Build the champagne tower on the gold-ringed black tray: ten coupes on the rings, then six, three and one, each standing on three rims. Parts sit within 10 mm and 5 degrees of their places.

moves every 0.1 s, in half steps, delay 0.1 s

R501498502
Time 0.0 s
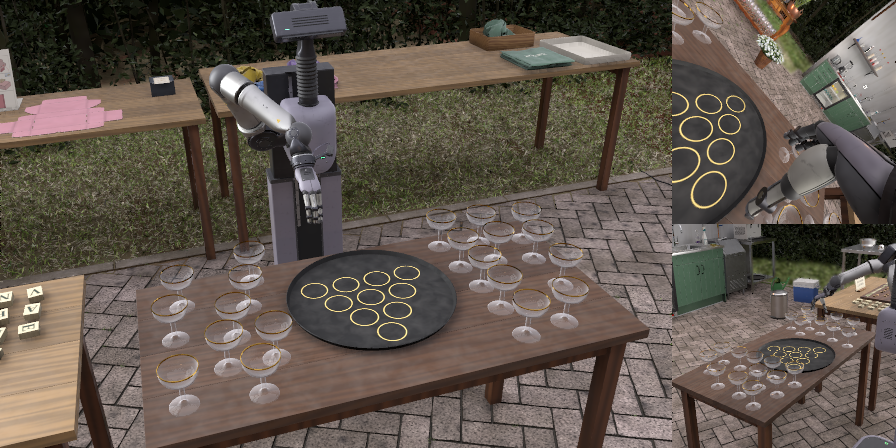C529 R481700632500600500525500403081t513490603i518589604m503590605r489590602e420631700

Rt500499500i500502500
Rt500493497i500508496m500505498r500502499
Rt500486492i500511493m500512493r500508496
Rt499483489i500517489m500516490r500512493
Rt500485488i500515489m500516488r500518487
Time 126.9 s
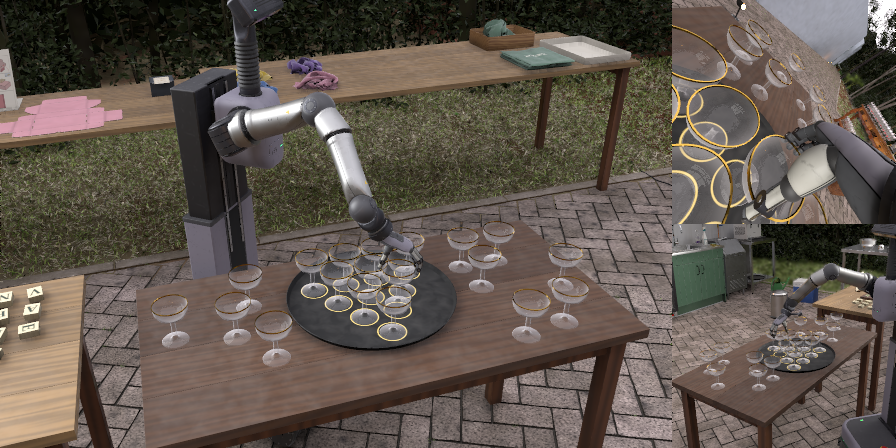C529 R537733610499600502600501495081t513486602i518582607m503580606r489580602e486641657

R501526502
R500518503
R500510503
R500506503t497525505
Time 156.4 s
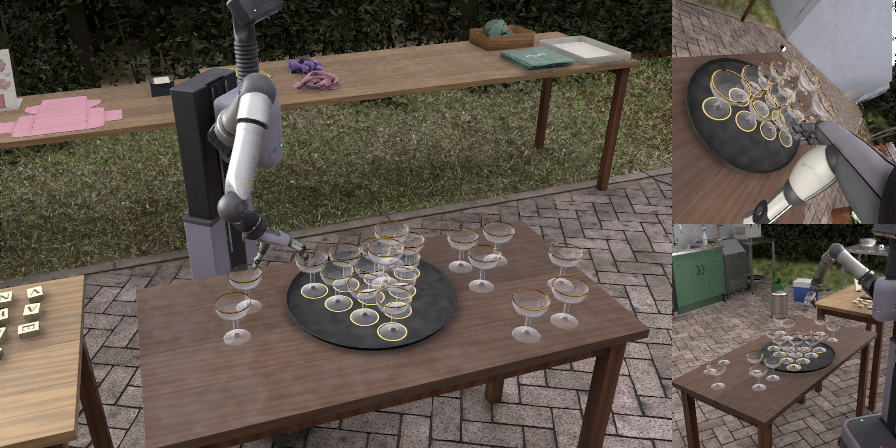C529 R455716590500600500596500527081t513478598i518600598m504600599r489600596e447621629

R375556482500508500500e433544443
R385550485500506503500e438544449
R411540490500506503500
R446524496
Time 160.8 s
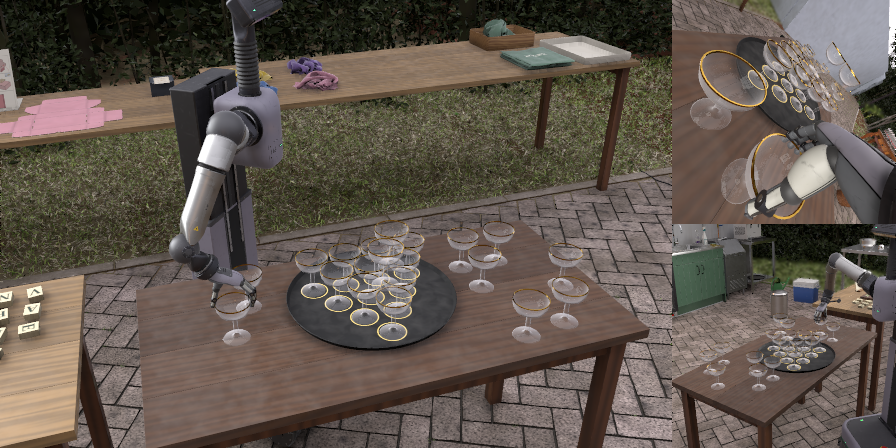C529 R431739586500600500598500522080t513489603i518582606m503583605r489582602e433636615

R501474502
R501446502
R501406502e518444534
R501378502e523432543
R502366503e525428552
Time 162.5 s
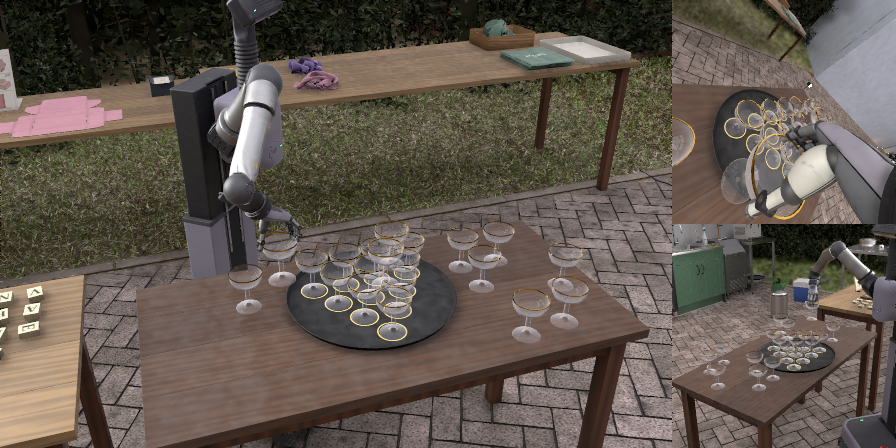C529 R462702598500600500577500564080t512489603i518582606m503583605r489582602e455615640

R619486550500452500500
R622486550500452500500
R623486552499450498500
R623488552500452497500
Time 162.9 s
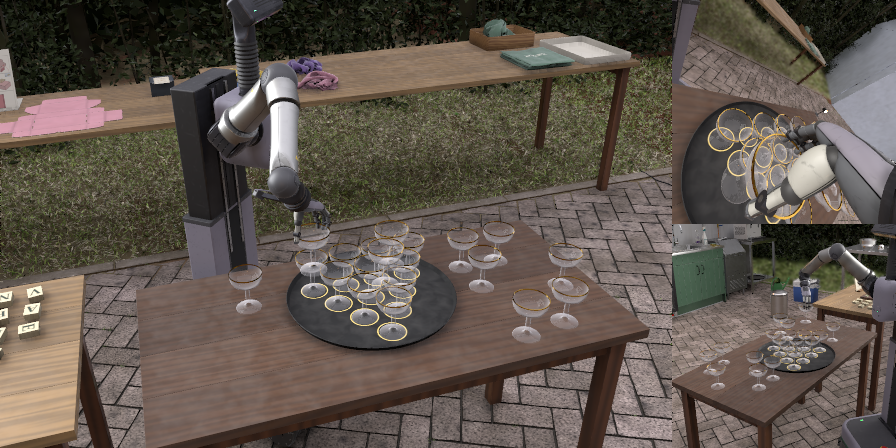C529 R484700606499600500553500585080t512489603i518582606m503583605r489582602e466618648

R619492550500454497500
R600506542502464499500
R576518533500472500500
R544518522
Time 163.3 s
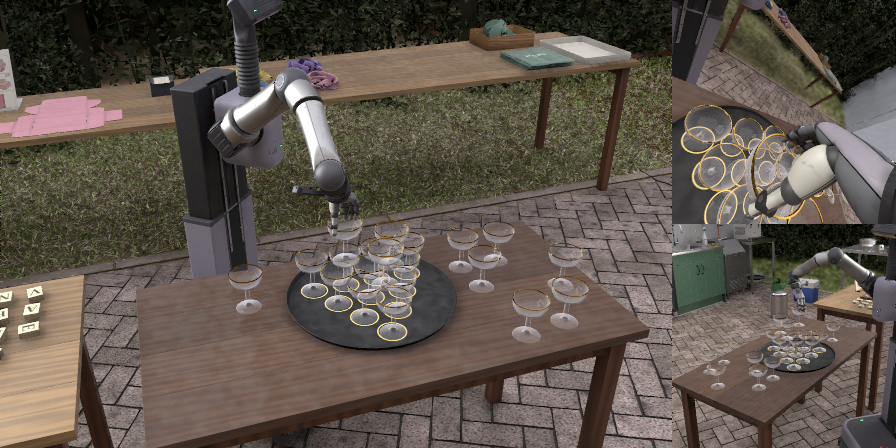C529 R503700614500600500531500595080t512489603i518582606m503583605r489582602e473624650

hold
hold
R501498504
hold
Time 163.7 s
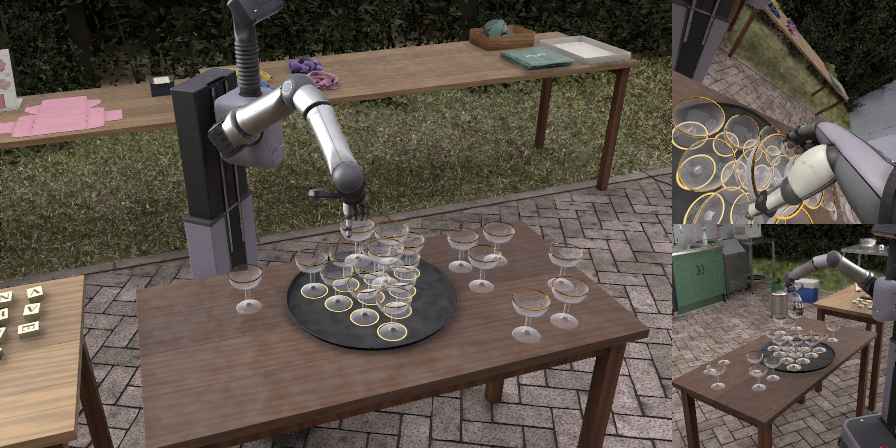C529 R507702615500600500527500596080t512489603i518582606m503583605r489582602e474625651

R500498503
R498506504
R495518504499500498500
R495528504
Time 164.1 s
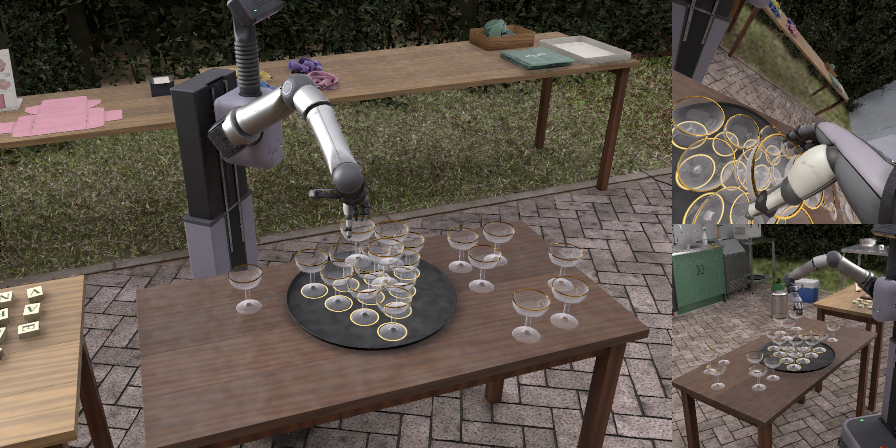C529 R507702615500600500527500596080t512489603i518582606m503583605r489582602e474625651

R497532502e501510489
R500528503
R500522503
R498516504
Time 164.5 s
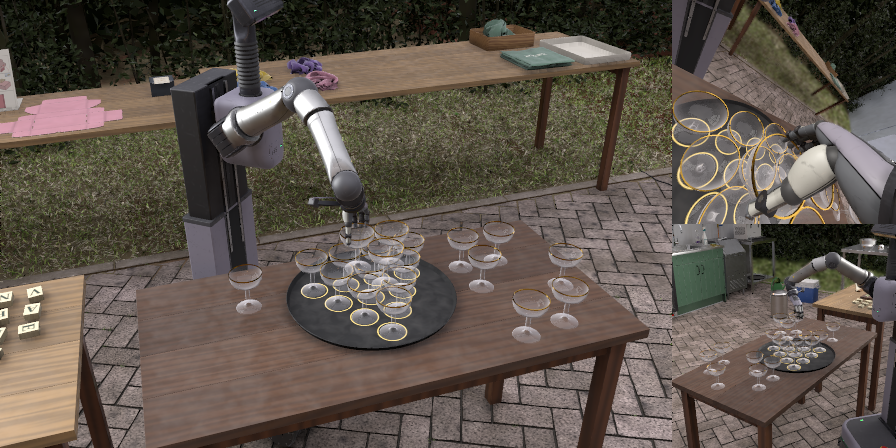C529 R506708615500600500527500596080t512489603i518582606m503583605r489582602e475627649

R498510504
hold
hold
hold
Rt499515503i499493501m501495500r501497500
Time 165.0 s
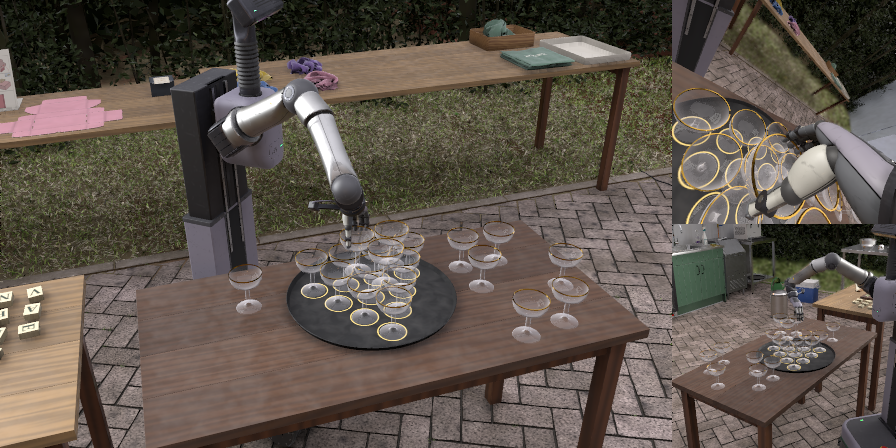C529 R506710616501600500527500596081t512488602i518583605m503584605r489583602e475628649

R500500503t501500500i500499500m500499500r500499500
Rt500499500i500501500m500501500r500502500
Rt500498499i500502500m500503500r500503500
Rt500498499i500503500m500504500r500503500
Rt500496498i500507497m500508498r500509498
Rt500490494i500516491m500514494r500515494
Rt498493496i499515491
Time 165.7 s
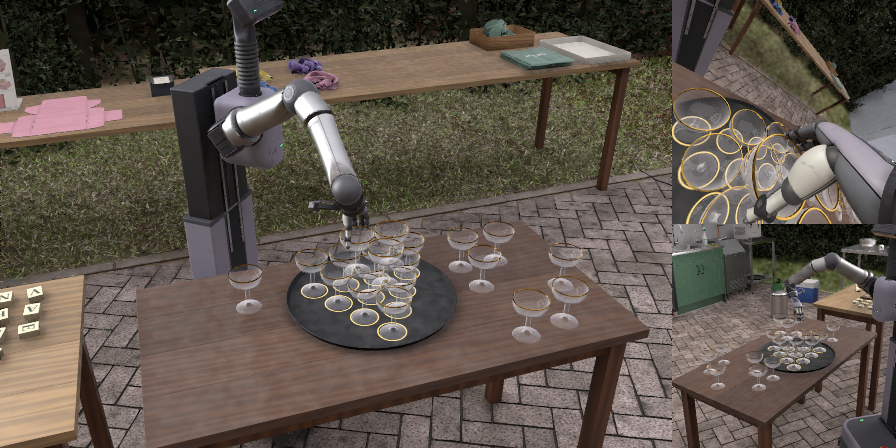C529 R506710616501600500527500596081t512484601i518589604m503590604r489589601e475628649

Rt500496497
Ri500503497
R497482502i500499501
R490454503500502500500t501501500
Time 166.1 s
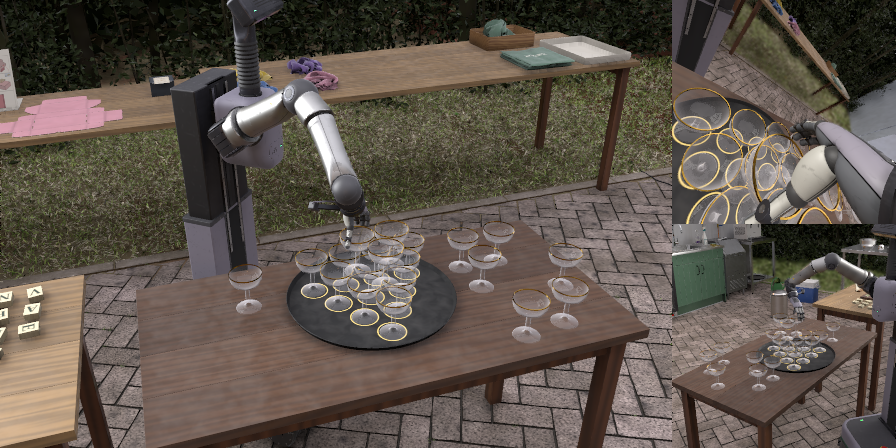C529 R506710615501600500527500596081t512478597i517602596m503600599r489600596e475628649

R468440504500508500500
R436444506500518500500
R404464506500526500500i500499500
R379486507500534500500
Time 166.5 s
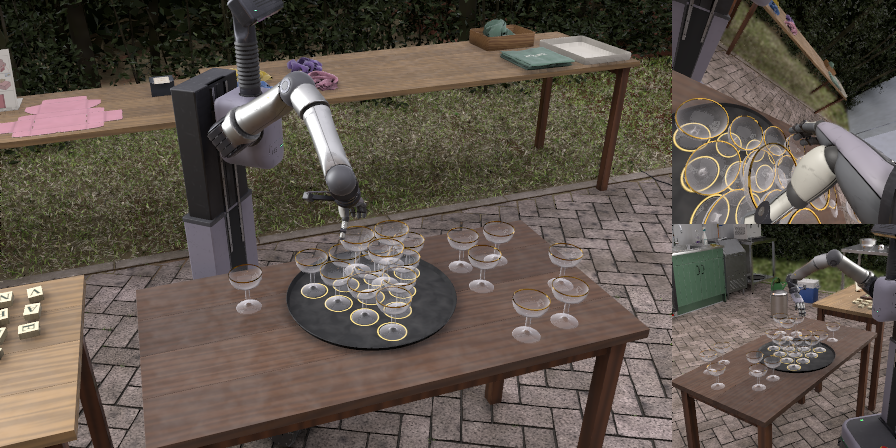C529 R500702616501600500532500595081t513479597i518600598m503600599r489600596e471620652

R369510507500540500500
R368530508501542502500e454466490
R372548510501544502500e458478474
R376558509501546502500
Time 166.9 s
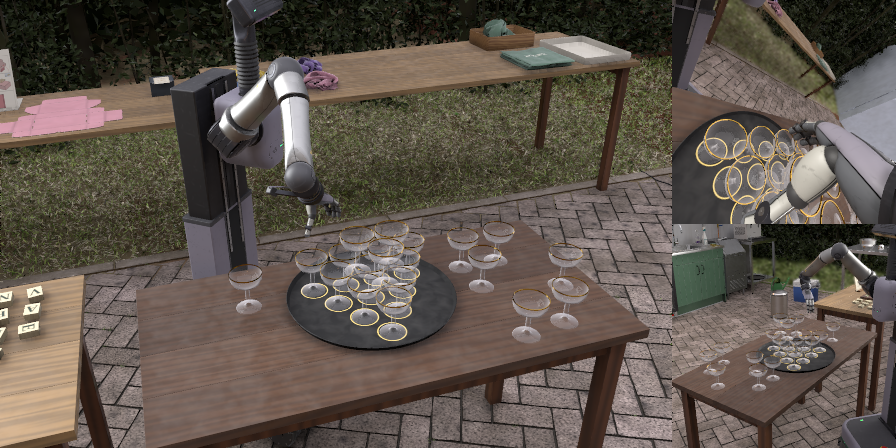C529 R480704616501600500552500585081t513479597i518599598m503600599r489600596e463614651

R380560508501548502500
R385560508500548500500
R390558508498548501500
R395556508498548501500
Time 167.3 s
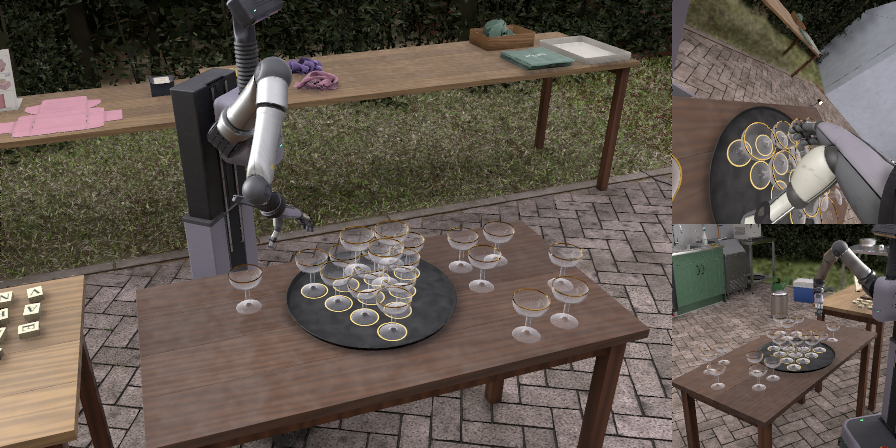C529 R462712617501600500571499571081t513479597i518599598m503600599r489600596e458613645

R399554507500548503500
R402552507500548503500
R409548507501546502500e441524439
R419542506500542500500e440524445
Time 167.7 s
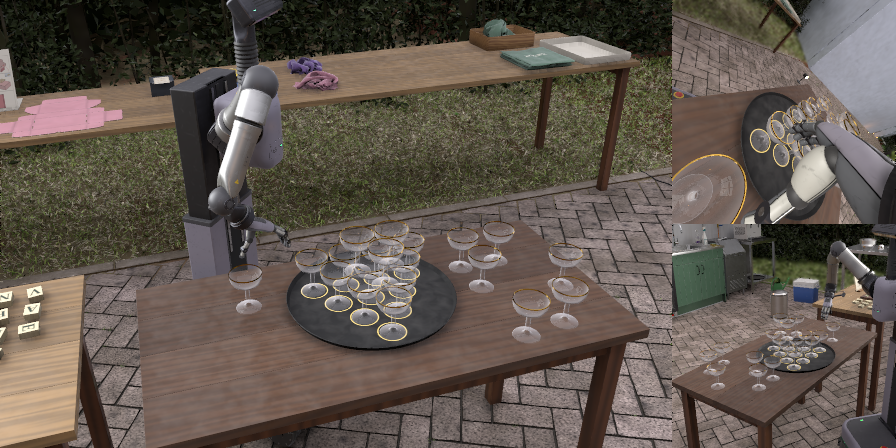C529 R444723618500600500589500546081t513479597i518599598m503600599r489600596e448617633

R439532506500532500500e451520459
hold
R485508504
hold
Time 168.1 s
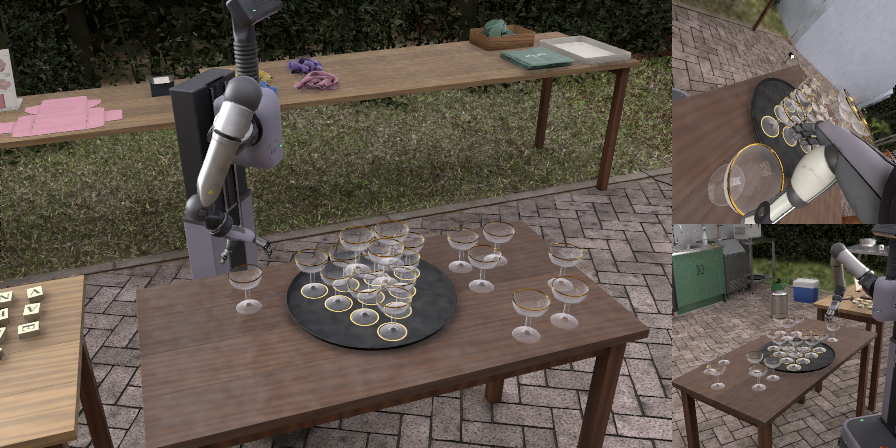C529 R434728619501600500595499530081t513479597i518599598m503600599r489600596e442620628

hold
hold
hold
R501510502
R503524500
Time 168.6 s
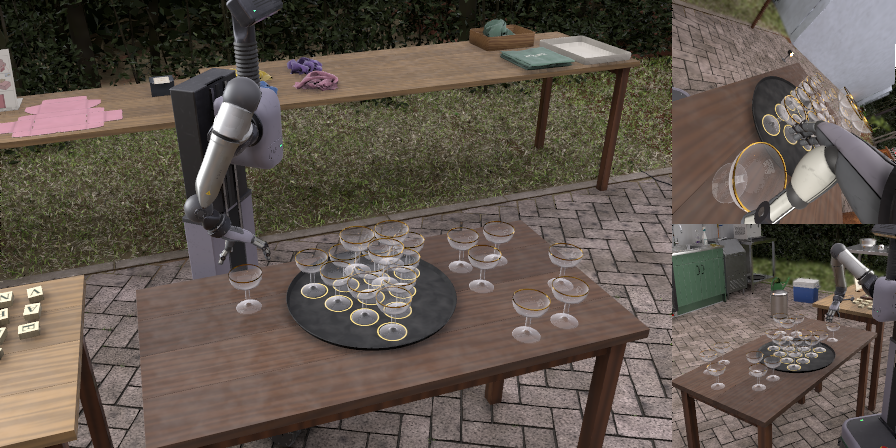C529 R434728619500600500595500530081t513479597i518599598m503600599r489600596e442620627

R501540502
R501548502
R501546502498502501500
R501538502
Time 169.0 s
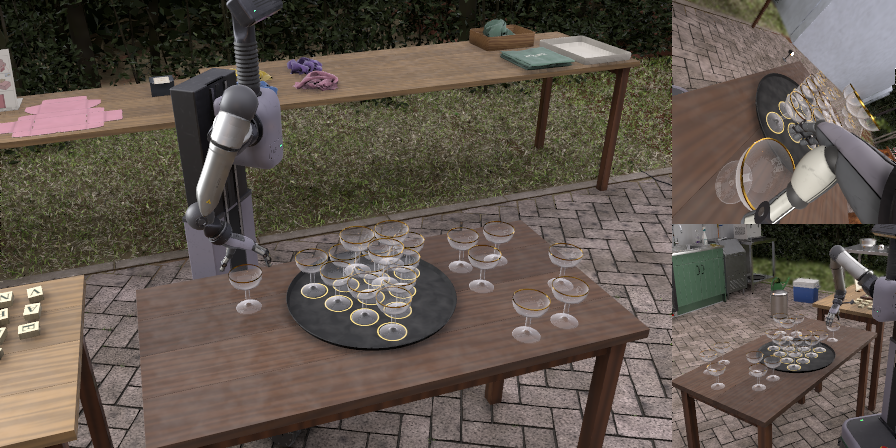C529 R434734619500600500595500530081t513479597i518599598m503600599r489600596e440623624

R501524502
R501512502500500500500
hold
hold
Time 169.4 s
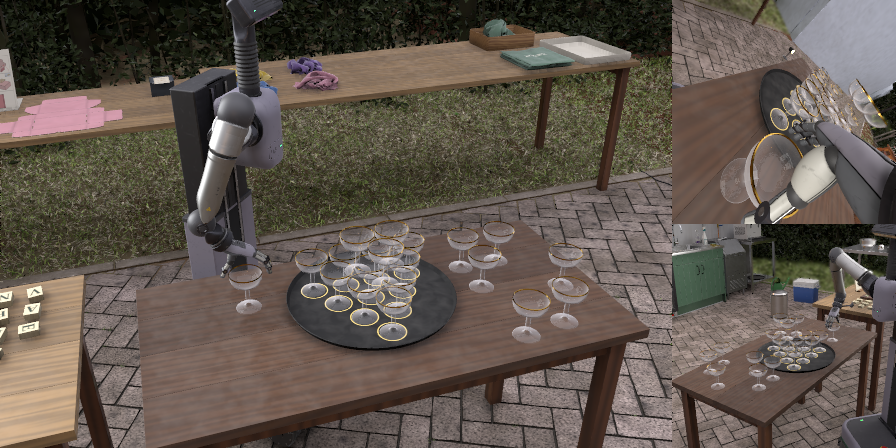C529 R434739619500600500596500529081t513479597i518599598m503600599r489600596e439627621

hold
Rt500502502i500497503m500495503r500496503
Rt500511506i500489507m500488506r500488506
Rt500511506i500488507m500488506
Ri500483505m500488503r500488503
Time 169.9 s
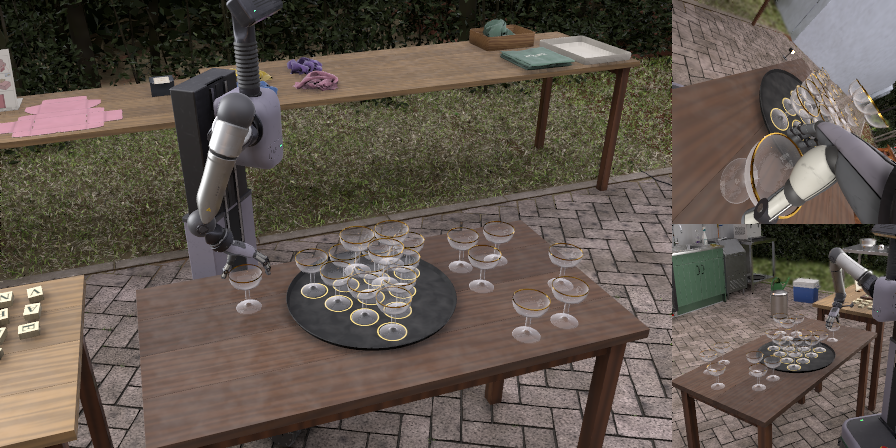C529 R434739619500600500596500529081t513486602i518592603m503591604r489591601e439627621

Rt500503501i500486502m500489501r500490501
Rt500501500i500499500m500488500r500487500
Rt500502501m501500500r500494500
Rt500515504i500495501m501500500r500498500
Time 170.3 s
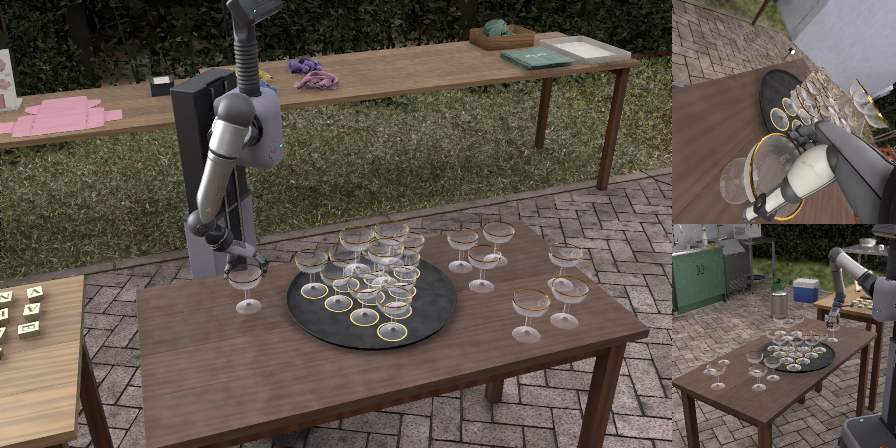C529 R434739618500600500596500529081t513485601i518585605m503582605r489580602e439627621

Rt499528505i500485502m500498500r501497501
Rt500535504i500481502m500492500
Rr501494501
R501500502t500531503m500490500r501494501
Rt499530503
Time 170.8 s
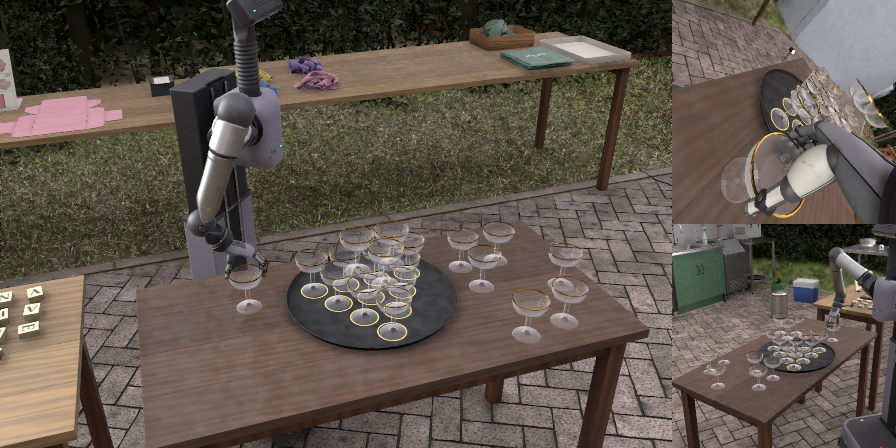C529 R434738619500600500596500529080t513490603i518582605m503584605r489582602e439627621

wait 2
R501476502
R501448502
R501412502e527440555
R500384503e534426574
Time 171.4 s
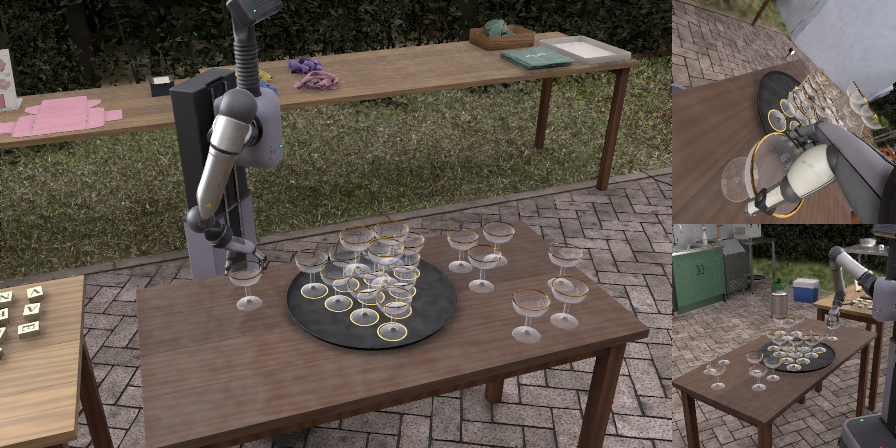C529 R434732618500600500596500529080t513490603i518582605m503584605r489582602e441623625

R502368503e538424589
R508366504500498500500e539430596
R525382503500494500500
R545400506500488500500
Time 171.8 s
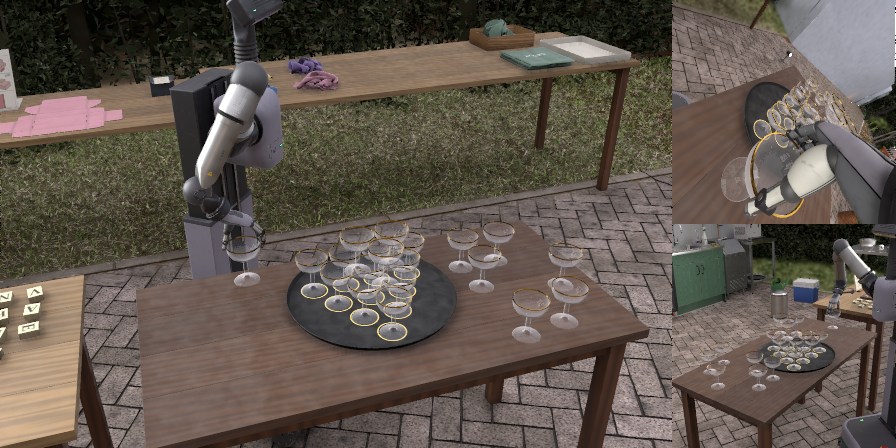C529 R435714619500600500595500530080t513490603i518582605m503584605r489582602e446613636

R574416508500480500500
R600426512500474500500
R615430515500472500500
R621434520500472500500
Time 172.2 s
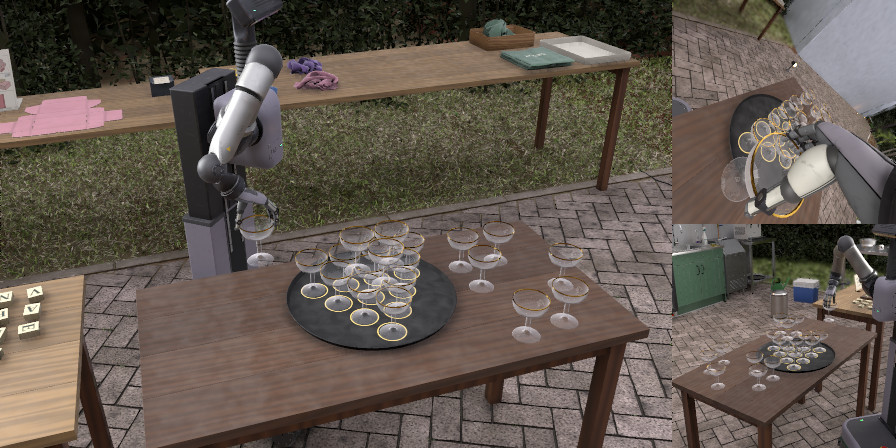C529 R447700619500600499592500540080t513490603i518582605m503584605r489582602e454607652

R622434525500474500500
R622434527502476499500t498529503i498484502m501490501r501495501
R622434530502478499500
R621436533502480499500
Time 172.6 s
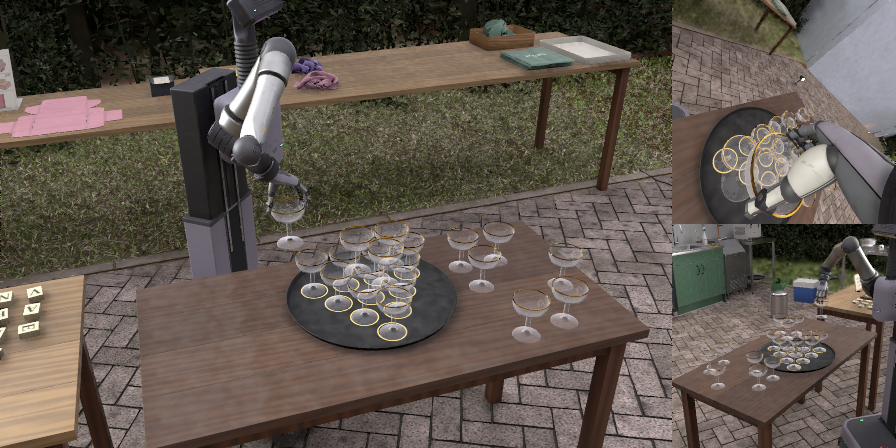C529 R469688623499600500584500555081t513490603i518582605m503584606r489583602e462606670

R620438539500482500500e503498560
R621444543499484498500e491492550
R623458549499486498500e477486533
R625472551500488497500e475484514
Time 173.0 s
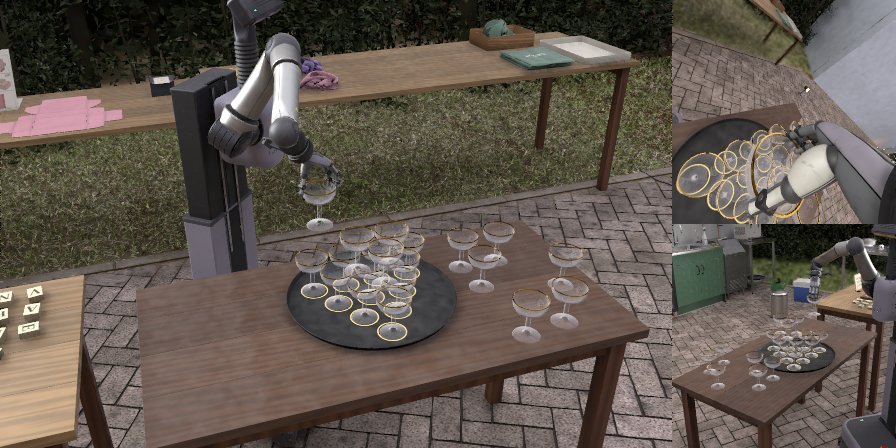C529 R489679630499600500578501562081t512490603i518582605m503584606r489583603e462606679

R621488553e476484498
R613500549e486490488
R589522540e494496479
R563544530499500498500e509506476
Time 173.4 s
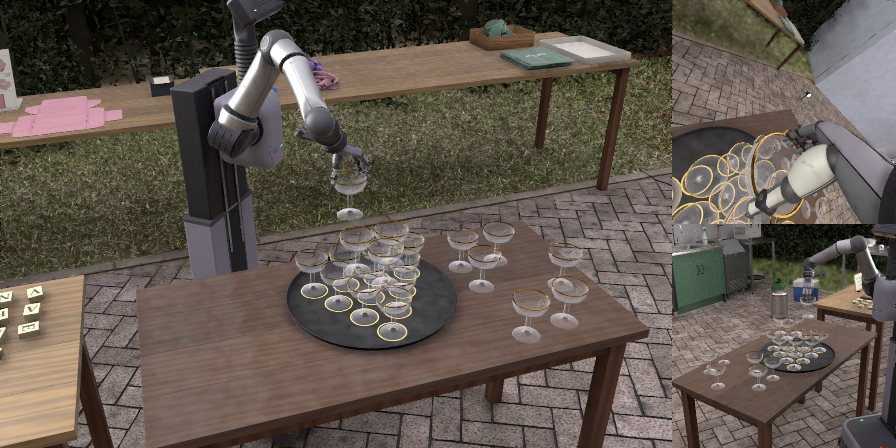C529 R506678637499600500576500565081t512490603i518582605m503584606r489583603e460604679

R539578518
R520602510
R509608506
R504596505
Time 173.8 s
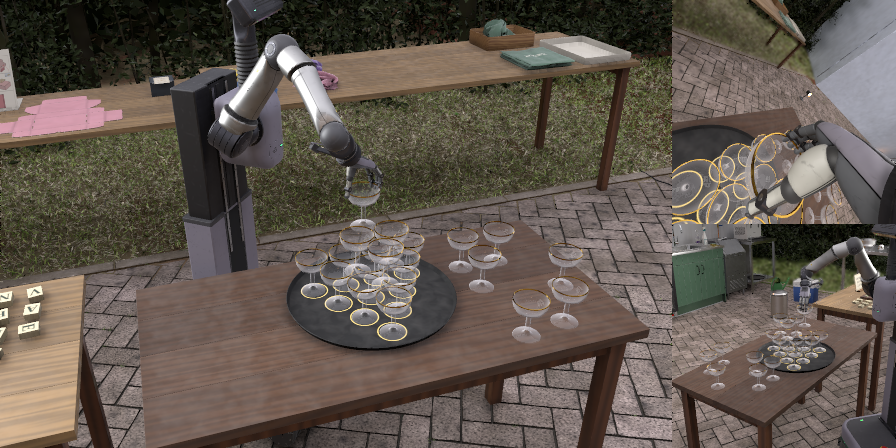C529 R513691639500600500576500565081t512490603i518582605m503584606r489583603e463606675

R500564503
hold
hold
hold
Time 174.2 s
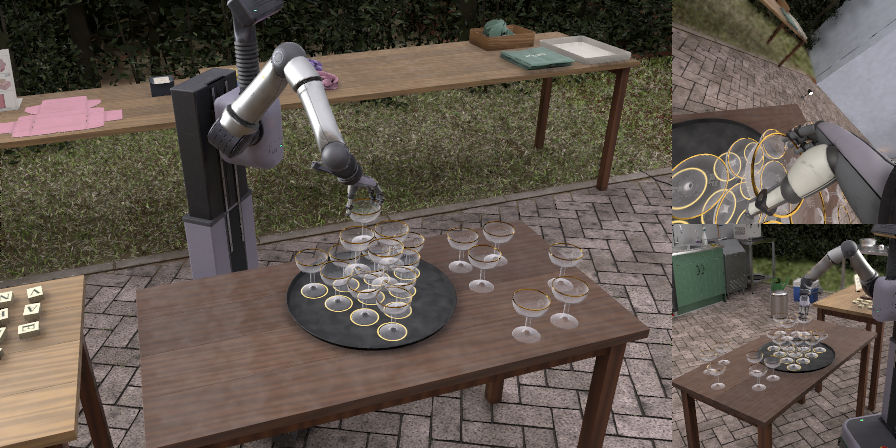C529 R513702639500600500576500565081t512490603i518582605m503584606r489583603e468610670

R500498503
hold
R500506503
R500518503496500498500
R498528504494500499500
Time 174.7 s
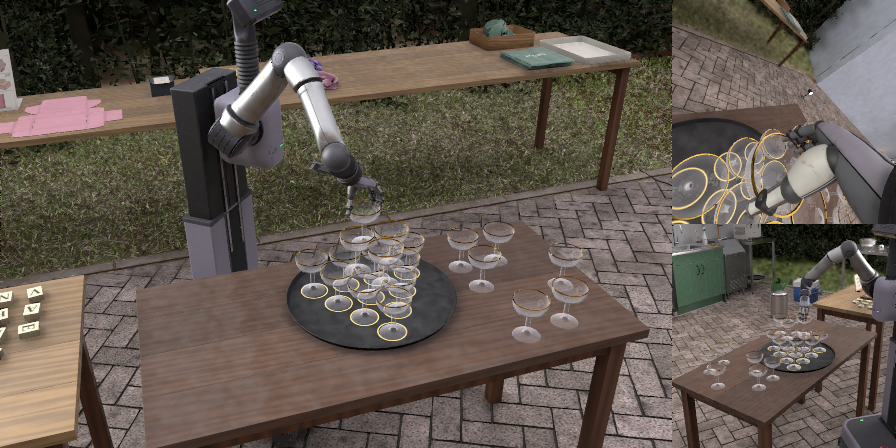C529 R513702640500600500576500565081t512490603i518582605m503584606r489583603e468610670

R500532503
R500528503497500500500
R498524501
R498516501
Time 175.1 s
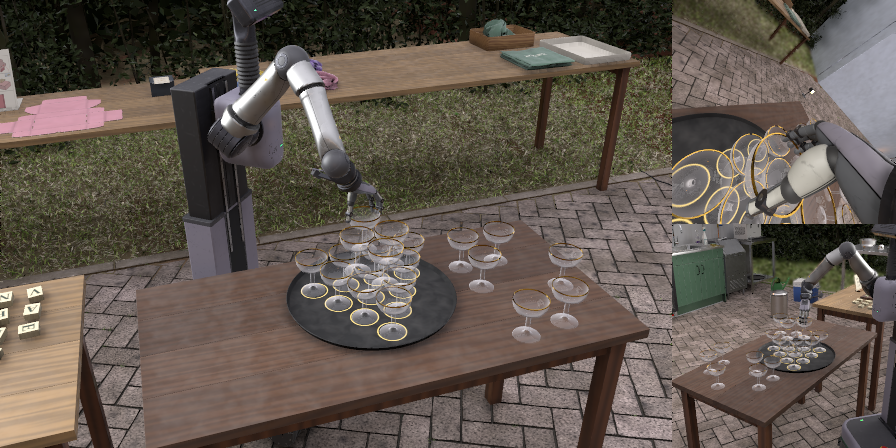C529 R513708640501600497576501565081t512490603i518582605m503584606r489583603e470612669

R497510502
hold
R500500503
Rt500529503m501490500r501496500
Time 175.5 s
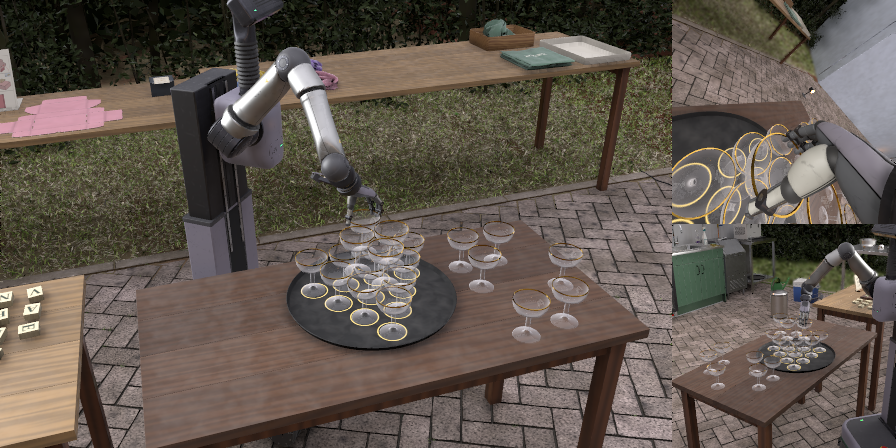C529 R513709640501600497576501565081t513490603i518583605m503584606r489583602e470613668

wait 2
R500500503t500514503i499491501m501495500r500498500
Rt499500500i500499500m499500500r500500501
Rt500499500i500502500m500502500r500501500
Rt500498499i500503500m500503500r500503500
Rt500498500i500503500m500504500r500504500
Rt500496498i500507497m500508497r500509498
Rt500490494i500516491m500513494r501511495
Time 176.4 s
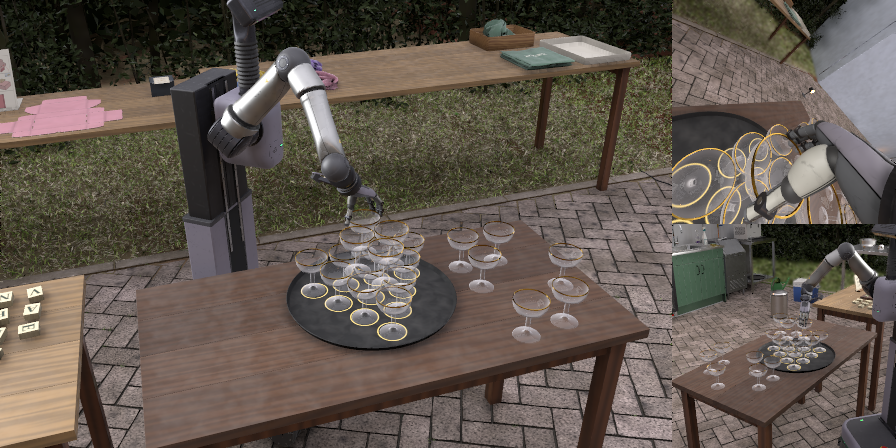C529 R513710640501600497576501565081t512484601i518589604m503589605r489588602e470613668

Rt499491494i500513492m500511494r501510495
Rt499495497i500510493r500509495
Rt499500499i500504496
Rt500501500i500500498
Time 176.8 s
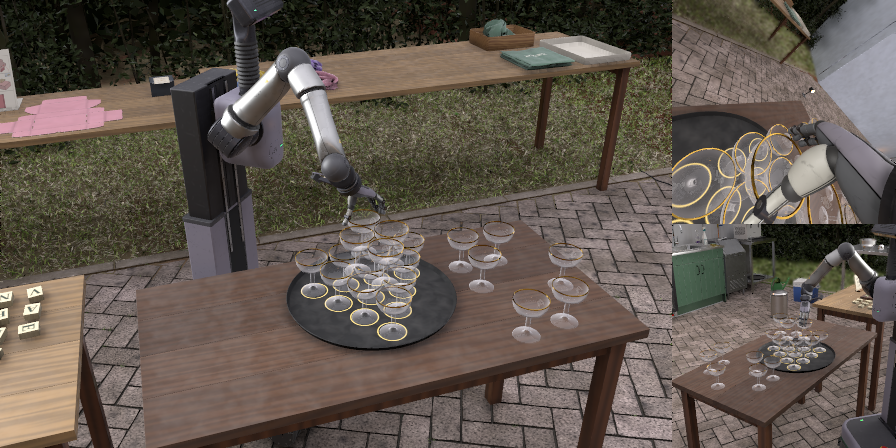C529 R513710640501600497576501565081t511477597i518600598m503600599r489599596e470613668

Rt501501500
R500482497500502500500
R504454492500504500500
R511438474502514499500
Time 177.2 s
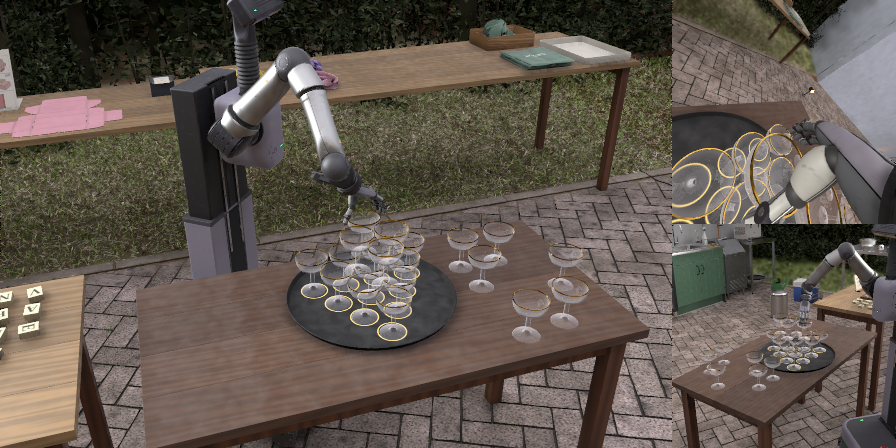C529 R513708639501600497576501565081t512479597i518599597m503600599r489601596e470613668

R522444453503526500500
R532460430503536500500
R541478416503544500500
R545486405503548500500
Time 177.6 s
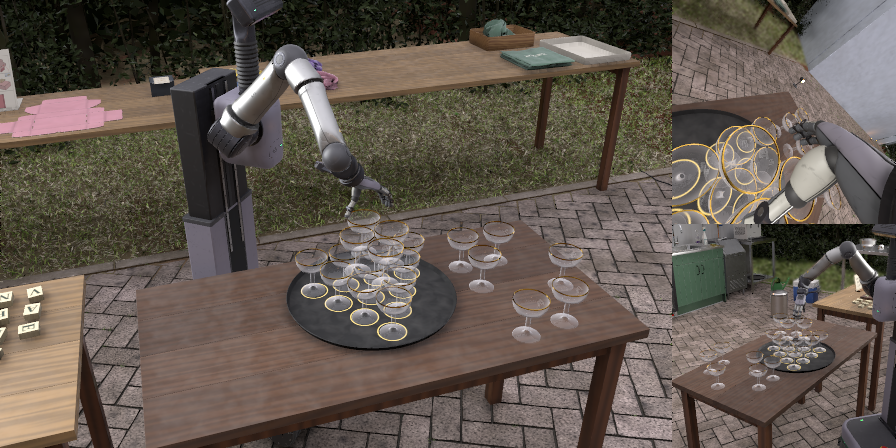C529 R517700629500600499586500550081t512479597i518599597m503600599r489601596e469612667

R547490401502550499500
R548492398500550500500
R548492395500550500500e519538455
R550492394500550500500
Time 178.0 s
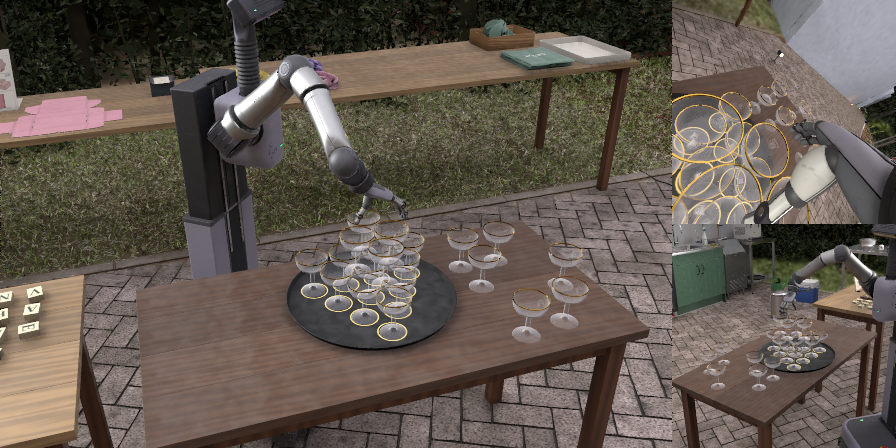C529 R525699613499600500597500524081t512479597i518599597m503600599r489601596e473618661

R551492393499550498500
R552492390499550498500
R553490389499550498500
R551490393499548498500
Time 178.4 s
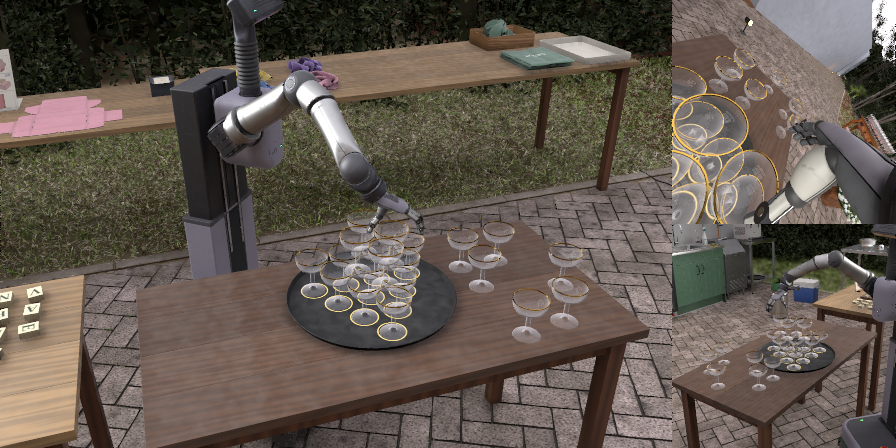C529 R534698594500600501600500496081t512479597i518599597m503600599r489601596e477627653

R548492398497544500500
R538494421497534500500
R522496453
hold
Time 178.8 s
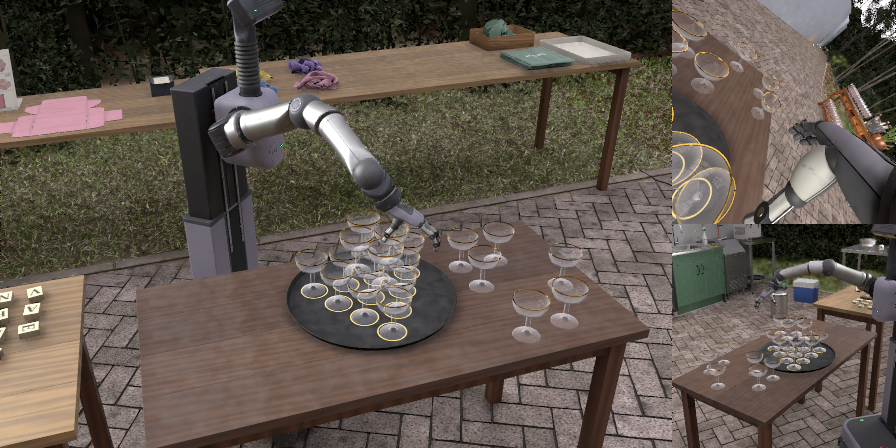C529 R540697580499600500597501476081t512479597i518599597m503600599r489601596e479638645

hold
hold
hold
hold
R500498503 B503503499
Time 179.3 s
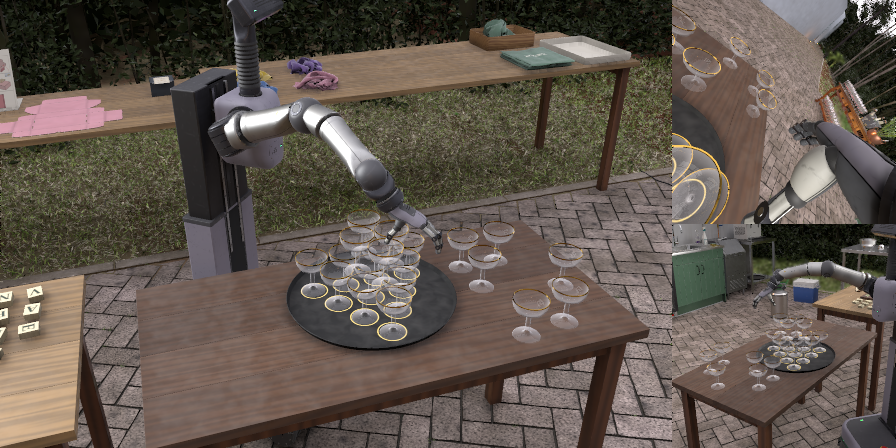C529 R541697579500600500597500475081t512479597i518599597m503600599r489601596e479639644

B507508497
B513514496
B518519494
B524524492
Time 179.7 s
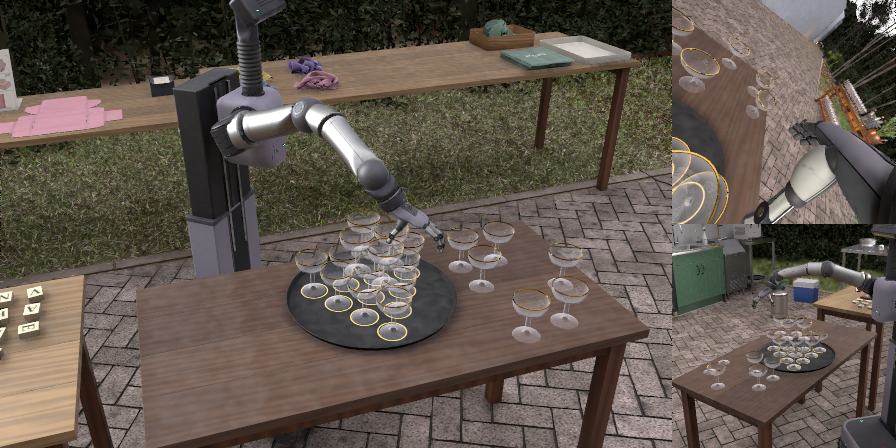C529 R544696581500600500597500474081t512479597i518599597m503600599r489601596e484639647

B528528490
B532533489
B536537488
B540541486
